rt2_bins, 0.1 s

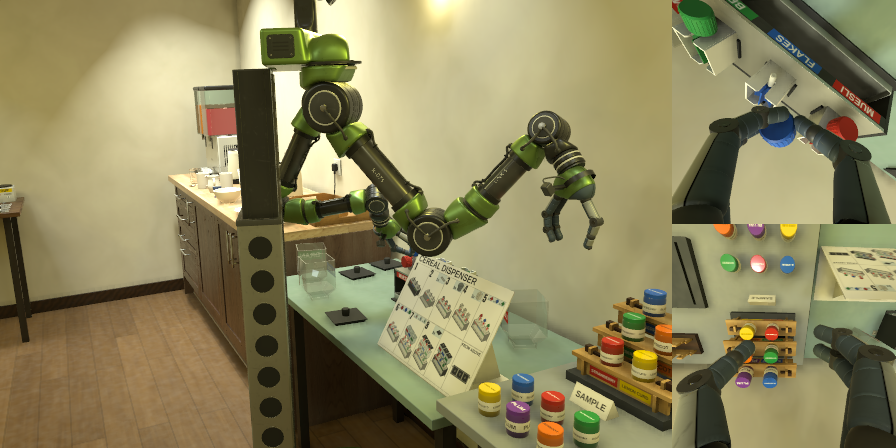R 563 -471 1160, 0 1 -100, -45 89 1, 65, tips 0 -41 145, 12 40 146, -12 40 146. L 353 235 954, 70 3 -71, -52 71 -48, 18, tips 0 18 143, 12 -3 140, -12 -30 147. Base. Camera -9 -1707 1494, 6 97 -22, 100 -7 -4

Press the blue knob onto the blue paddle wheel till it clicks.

0 128 128 128 128 128 128 124 128 128 128 128 128 128 128 128 128 126 122 122 130 128 114 249 128 128 128 128 128 128 128 128 128 128 128 128
